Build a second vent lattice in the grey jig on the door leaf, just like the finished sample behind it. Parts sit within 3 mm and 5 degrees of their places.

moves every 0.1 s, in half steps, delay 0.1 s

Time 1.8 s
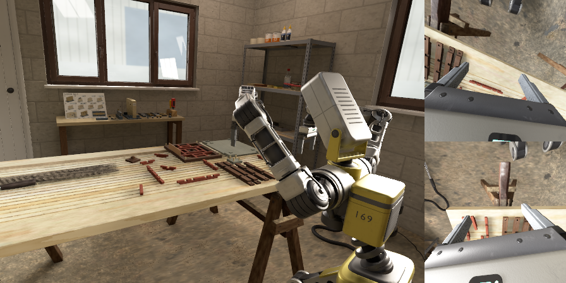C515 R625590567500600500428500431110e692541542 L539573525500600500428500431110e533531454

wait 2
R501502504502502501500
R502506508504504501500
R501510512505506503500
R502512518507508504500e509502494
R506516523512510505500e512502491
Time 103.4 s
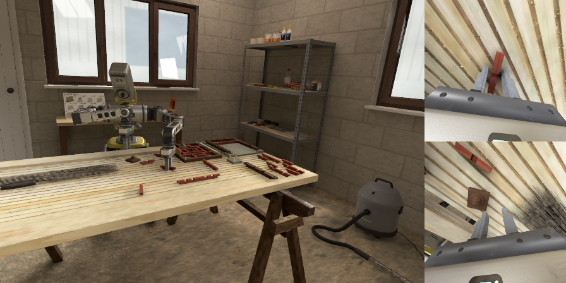C515 R380616623500600500492500400030e310575631 L445640607500600500481500402030e448583679

hold
L500500500500498500469
hold
L500500500500500500500
hold
R513504503500492500500 L500488500
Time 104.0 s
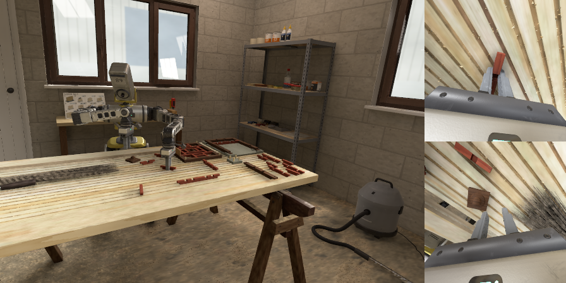C515 R380616623500600500492500400030e310575631 L445640607500600500481500402013e448583679

R534510506500478500500 L500466500
R560518510500460500500 L503442505500506500500
R583524512500444500500 L510426514500518500500
R596530515500434498500 L519426528500528500500
R599534517500432498500 L532440546500534500500
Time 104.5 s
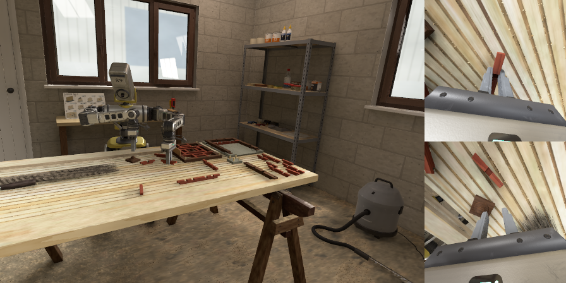C515 R393620625499600501519501402030e322576634 L446629608500600500475500403013e449578681

R586532514498440499500 L543460559500536500500
R563526511498456499500 L550480568500536502500
R536518505500474498500 L553492571502534501500
L553498571502534500500
R502500500500498500500 L551500572500534500500
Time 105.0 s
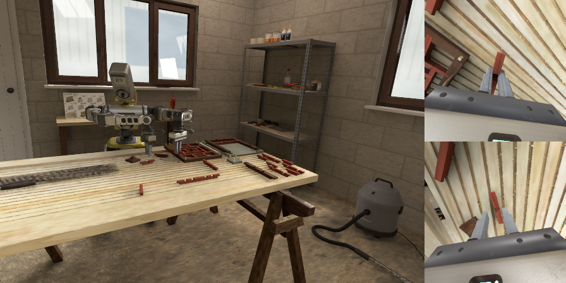C515 R412627629500600500562500421030e342578645 L457619624500600499445499416013e463574696

R500498500 L548500570500534500500
L541500558502528500500
L528500538502518500500
L515500519502510500500
L506500507
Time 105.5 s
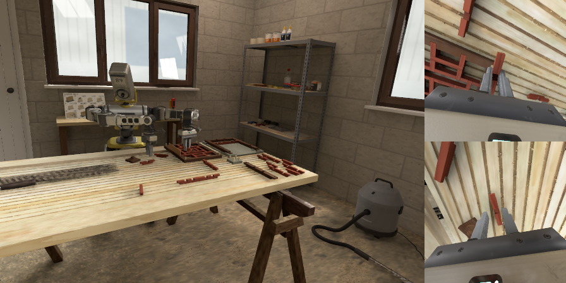C515 R412627629500600500563500422030e342578646 L468619641500600500425500434013e472575712

hold
hold
R492522494498498500500
R485544487
R487550489500498500500
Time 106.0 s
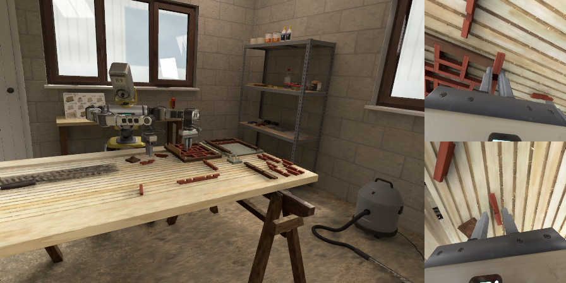C515 R412629629500600500563500422030e342579645 L469619642500600500424500435013e472575713

R495544495
R500532500
R500524500
R500512500
R500504500
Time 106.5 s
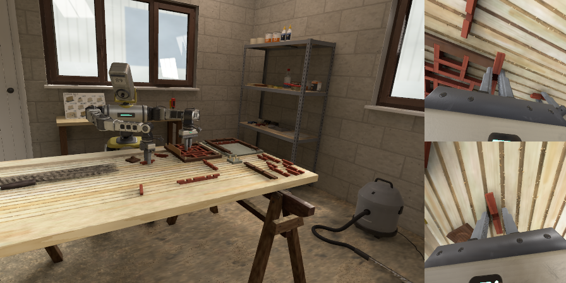C515 R410639627500600500564500423030e340584644 L469619642500600500424500435013e472575713

hold
hold
R500500500500500500470
hold
hold
hold
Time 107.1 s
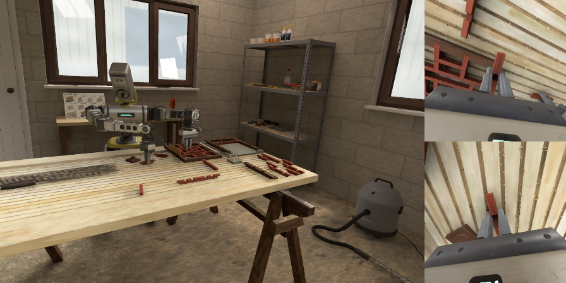C515 R410640627500600500564500423013e340585644 L469619641500600500424500435013e472575713

R500488500 L493496512e504490516
R500468500 L481490530e509492529
R499444502500494500500 L465484550e513496546
R493426506500482500500 L451484568500500502500
R483422515500472500500 L443488578500500502500
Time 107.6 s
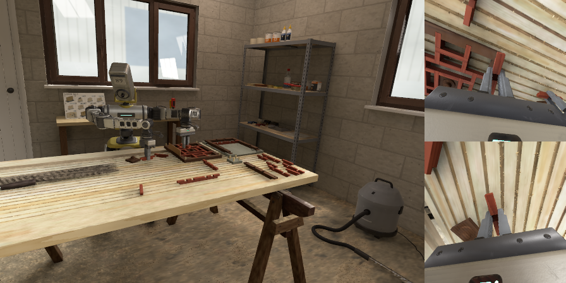C515 R410631627500600500566500425013e340581644 L464617649501600500424500435013e474574718

R469426526500468500500 L442492580
R458444539500468500500 L451498570
R447464546500468500500 L465498550
R451482543502472501500 L480500528
R464494531502480501500 L492500510
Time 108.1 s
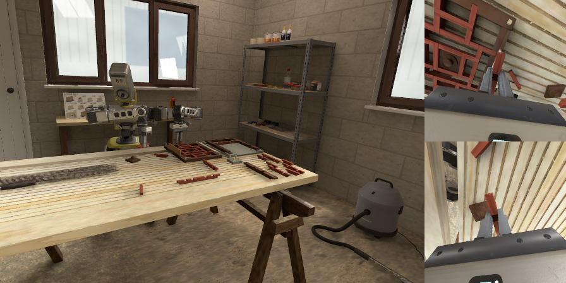C515 R399616636501600499585499448013e329574638 L451615666500600499424500435013e476575732

R480500519502490501500
R492500508 L500500500
R499500502
hold
hold
B499500499
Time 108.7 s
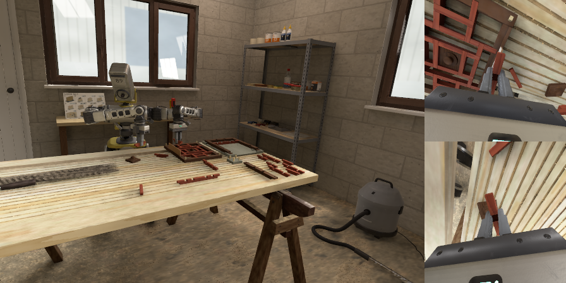C515 R396616640500600500588500453013e325574636 L451615667500600500424500435013e476576733

B495500496
B490500491
B485500486
B480500481
B474501476
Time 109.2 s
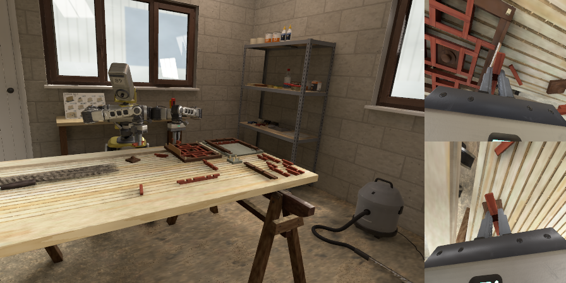C515 R391616643500600500587500451013e321574640 L447616668500600500422500438013e475576733

L498500500 B469501471
B464501467
B460501463
R498500500 B456502459
B452502455
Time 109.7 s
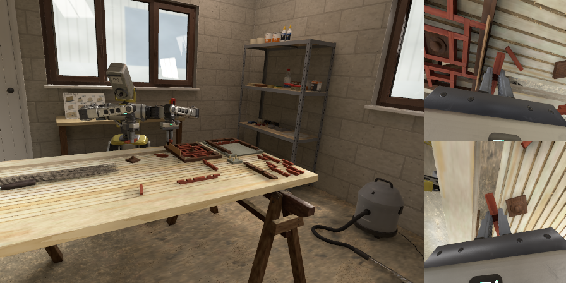C515 R375616656500600500580500440013e306574660 L433616675500600500415500448013e470576735

B448502452
R500498500 L500498500 B444503448
B440503445
L500500500 B437503442
B435503440
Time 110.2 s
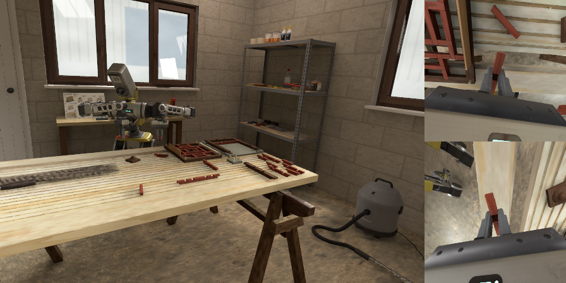C515 R353616681500600500567500426013e287574697 L414616688500600500406500465013e462575740

R500500500 B433504437
L500500500 B431505435
B429505434
R500500500 B427504433
B426504431
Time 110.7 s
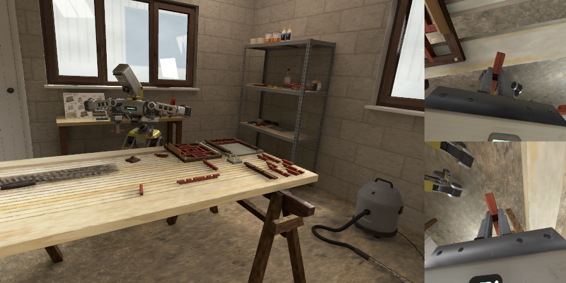C515 R333616717500600500547500412013e273574748 L394616710500600500401500489013e453575749

B425505430
B425505430
B426505431
B426505432
R500500500 B427505432
